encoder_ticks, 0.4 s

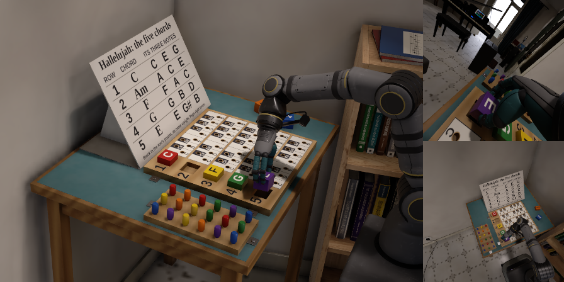R joints -14 16 -24 100 49 86 -110, 419 82 67, -13 14 -98, 3 99 14, 39, tips 13 11 104, 20 62 105, 6 63 105. Torso joints 349. Base. Camera 53 1284 918, 33 -78 -52, -90 -43 7
1893,2231,1775,3185,2611,3025,798,39,13,11,104,20,62,105,6,63,105,349,0,0,2048

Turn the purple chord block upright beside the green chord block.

1892,2235,1779,3192,2610,3022,788,24,14,27,102,19,53,103,5,54,102,349,0,0,2048
